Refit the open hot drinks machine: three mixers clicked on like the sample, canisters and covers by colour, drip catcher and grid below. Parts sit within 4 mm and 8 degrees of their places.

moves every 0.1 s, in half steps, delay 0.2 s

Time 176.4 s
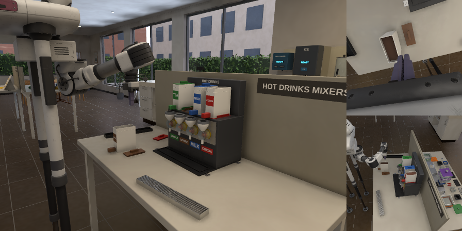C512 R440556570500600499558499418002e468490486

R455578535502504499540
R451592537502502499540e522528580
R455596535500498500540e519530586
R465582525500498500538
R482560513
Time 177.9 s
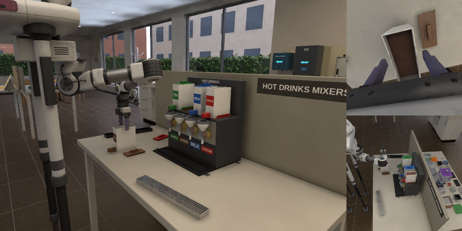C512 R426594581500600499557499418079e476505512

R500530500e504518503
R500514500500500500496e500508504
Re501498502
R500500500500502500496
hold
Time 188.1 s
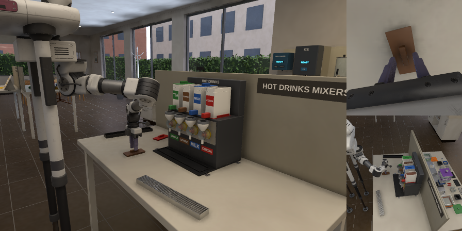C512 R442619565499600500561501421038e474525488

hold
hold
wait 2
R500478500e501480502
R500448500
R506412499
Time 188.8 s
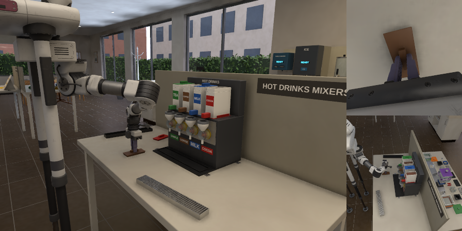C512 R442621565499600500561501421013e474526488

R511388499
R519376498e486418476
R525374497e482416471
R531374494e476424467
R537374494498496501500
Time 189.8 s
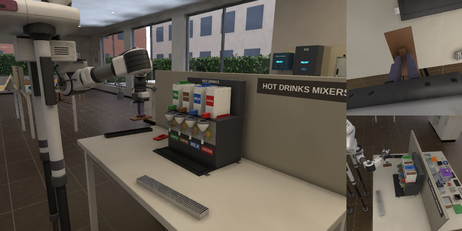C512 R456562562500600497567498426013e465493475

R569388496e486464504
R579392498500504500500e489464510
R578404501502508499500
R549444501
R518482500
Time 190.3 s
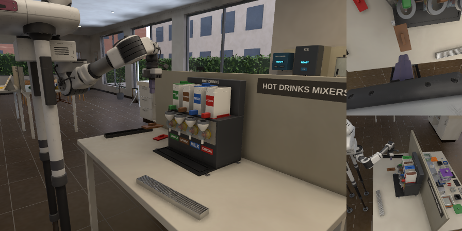C512 R475533561499600497568498427000e461483476

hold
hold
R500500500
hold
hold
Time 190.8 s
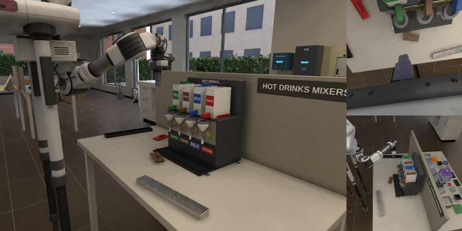C512 R479528562499600497567498426000e461483477

R499524494500496500538
R498552487500490500500
R498580481501474502500e508546474
R498598477501458502500e508560470
R499610474500450500500e507568468
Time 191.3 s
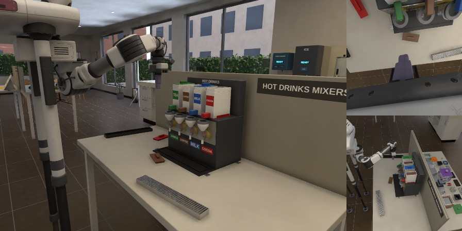C512 R478535560499600497571498430000e463489473

R499612474502448499500e504574467
R496614473503448501500e500574467
R496614473501448502500e496570469
R497614475500450500500e494566474
R497614475500450500500e492560479
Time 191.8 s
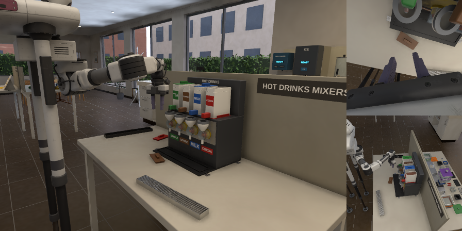C512 R477565553499600499595501470038e463508465

R498614477500448500500
R499612479502446499500
R499610483502448499500
R498606486502454499500e495542498
R500586491499468498500
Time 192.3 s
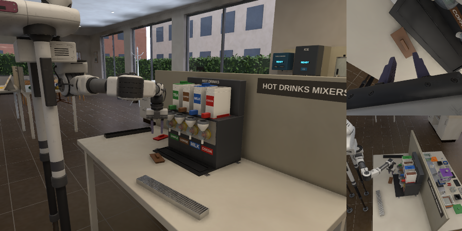C512 R477592548499600499599501513038e461522461

R500560496499484498500
R499532498
hold
hold
hold
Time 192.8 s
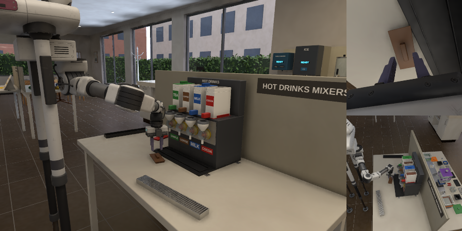C512 R476612546499600500593501537038e461530461

R500528500
R498554501500500500462
R498552501
R500532500
R500514500
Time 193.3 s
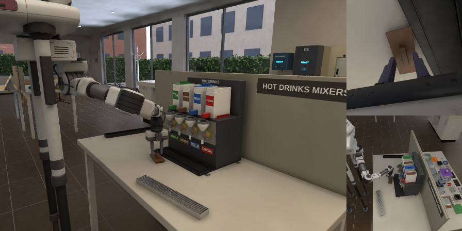C512 R476620546499600500593501537038e461535462

hold
hold
hold
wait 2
R500474500
R500444500500504500500e502464490
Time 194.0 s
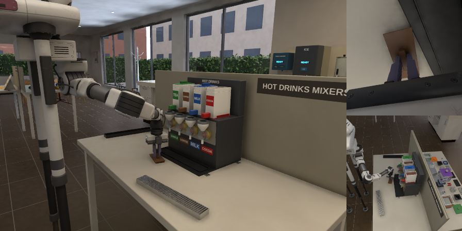C512 R476622546499600500593501537013e461536462

R501410497497512499500
R500388496493522499500
R501374493492532497500
R503372492492538497500e501428502
R505372496494542496500e501424502
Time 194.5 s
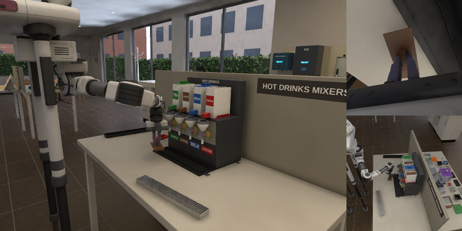C512 R477598545501600496598500522013e461523460

R508372498496544497500e496430502
R513372500498544496500e495434504
R517378503501546497500e493436508
R524378509501548497500e494434512
R529382510504550498500e495438518
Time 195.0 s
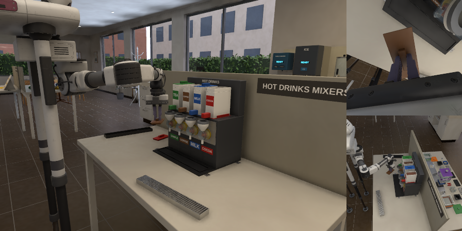C512 R479564544502600492598497482013e460504461

R536386516506552499500e496438524
R543392521506554499500
R550398527506554499500
R557404531506554499500e506452546
R569410538506542499500e511454561
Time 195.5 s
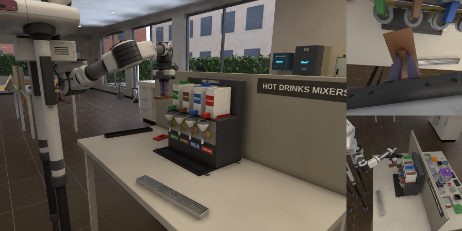C512 R490534549500600496578497438013e460488468

R581416546504528500500e520462579
R594432553503514501500e527474595
R602450560
R605482563
R599510559
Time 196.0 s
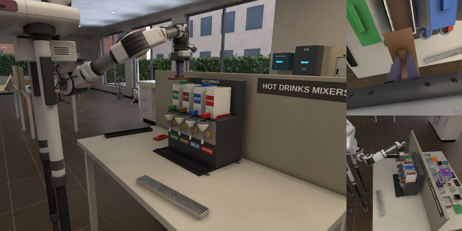C512 R510515560498600499561501421013e463480485

R572534541e519522577
R539544521
R516532506
R504514500499500498500
hold
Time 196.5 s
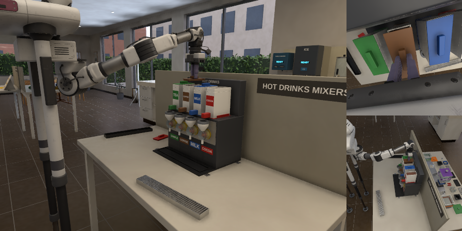C512 R528520571498600499562501421013e470485508

R500500500
R500502500
R500514500
R500528500500498500500
R500530500
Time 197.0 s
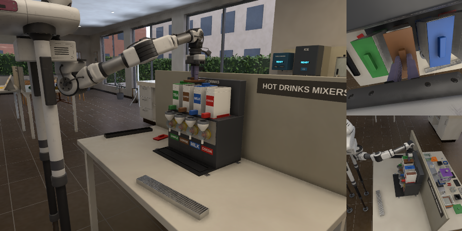C512 R528521571499600499561500421013e471486508

R500522500
R500516500
R500512500
R500508500
hold
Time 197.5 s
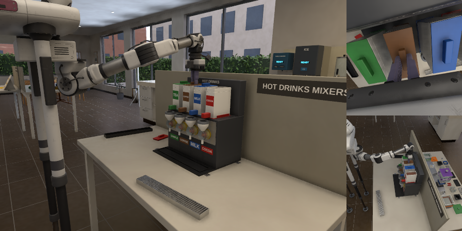C512 R528527571499600499562500422013e472489506

hold
R500500500
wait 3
R500502500500500500515
hold
R501504502
hold
hold
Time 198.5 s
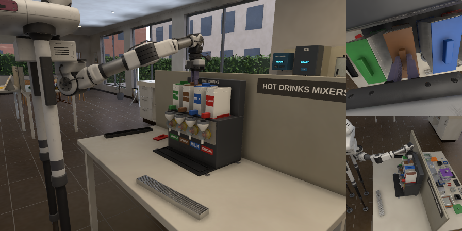C512 R528527571499600499562500422015e472489506

hold
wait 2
R500480500
R498452505
R489426523501494497500
R476416542504488494510e482460533
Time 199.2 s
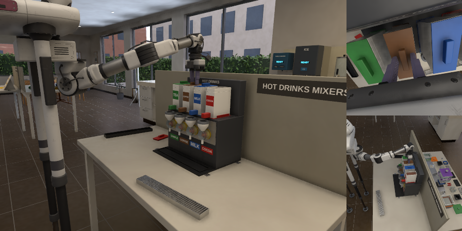C512 R528524571499600499562500422028e471487508

R458438571507482488500e484464523
R442472592511480486500e491480513
R432510599511482486500e500498504
R429536593512488488500e506512499
R429560584513490490500e514530498
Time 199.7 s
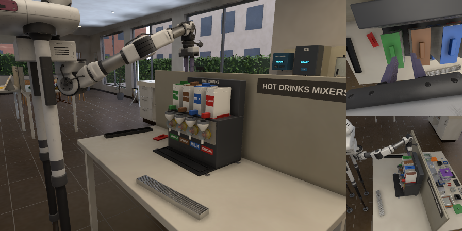C512 R520510586506600504571499430037e468481513

R430576575512492492500e521552499
R434586567512494492500
R437592559512496492500
R440598551513498494500
R442602545509498496500e512542506
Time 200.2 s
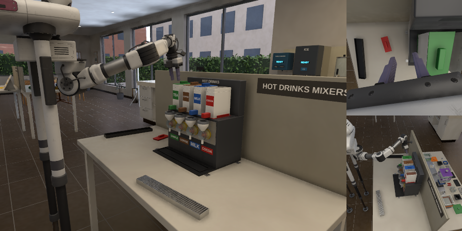C512 R499528609516597517577498436038e473492513

R446608541505500497500e510540515
R449612537e509542520
R454614533e509548529
R459616530e507552530
R464618531e505554533
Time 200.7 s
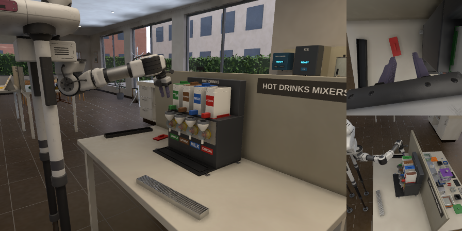C512 R486554619519596522577499436038e475501517

R468618531e503562534
R476620529e500564533
R483622530
R492620530e492564539
R499612527e490556536
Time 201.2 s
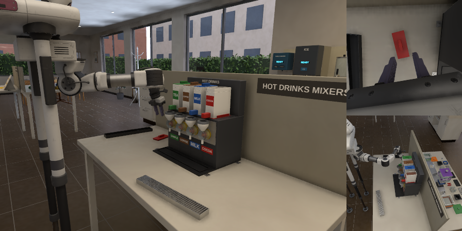C512 R476589628519596522577500436038e476520529

R505588520e490546527
R507560514e492534517
R506528508
hold
R500498500
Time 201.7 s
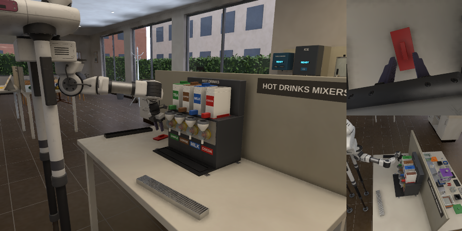C512 R476612634518596522577500436038e474531535

hold
R501504502
R505526506502498499500
R508548512502498499462
R508546512
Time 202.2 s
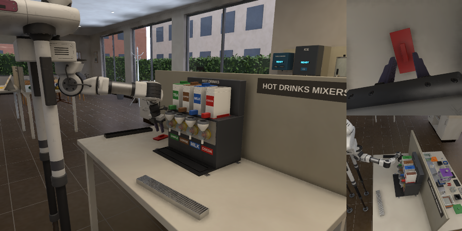C512 R476615635519595523577500437038e473533536

R506532508
R504514503
hold
hold
hold
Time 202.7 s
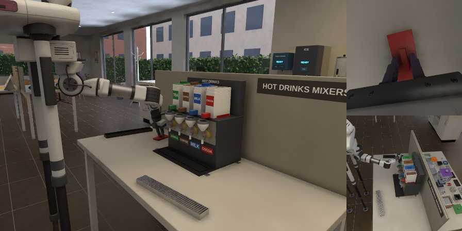C512 R478622637519595524578500437019e472538538

hold
hold
R500474500e504480498
R499444498498500501500e507462497
R498410490496504502500e511446490
R497388479493510503500e512436483
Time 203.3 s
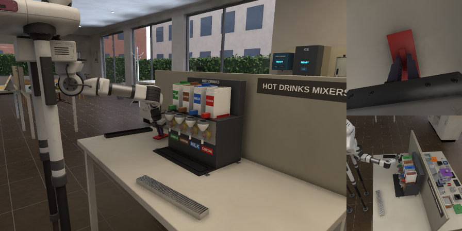C512 R478616637519595523578500437013e473534538

R494374468486516504500
R489374454482518504500e505422487
R488380442484520503500e504422476
R488384433486518502500e504426461
R490390423488516503500e502434453
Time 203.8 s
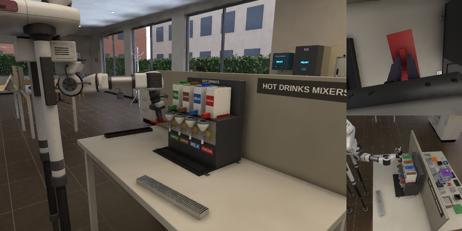C512 R476585626519598510569494427013e475515532

R492392418490516502500e499436443
R496398411492512502500e497440428
R498402408496510500500e493442419
R503406403499508498500e488448408
R508410401501506497500e482454400
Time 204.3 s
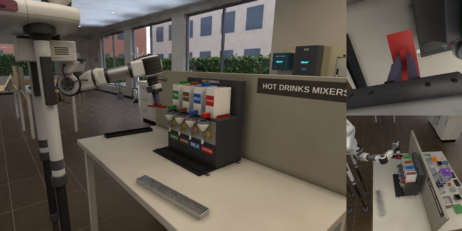C512 R474559607519598501560489421013e475501520

R516414399504504498500e477466391
R525416399508500498500e472478385
R536420399512498497500e466492381
R544426402515496495500e462508383
R555432405515494495500e459516391
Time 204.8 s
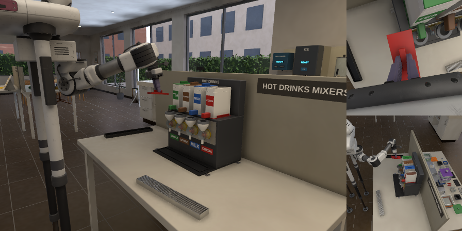C512 R479534578522597506558492419013e468490485

R565436407515492495500e461522408
R578442412e467520431
R589448416504498498500e475508457
R599456424e485500478
R607464432e497502495
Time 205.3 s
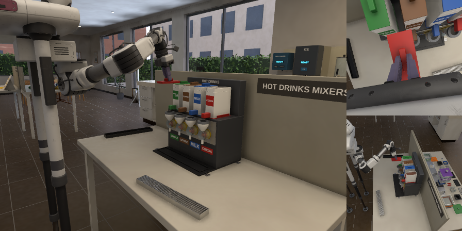C512 R495519556524595518561499421013e460494466

R616474441e508500512
R621484452e517498527
R626494462e523496540
R630502471
R628516481
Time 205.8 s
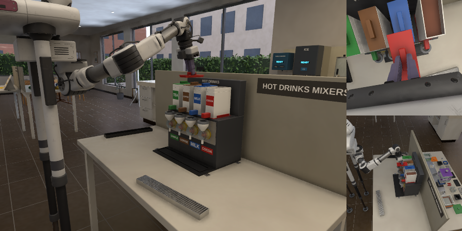C512 R529511539523596519562500421013e462494468

R619528490
R588536498
R552538502
R521524503
hold
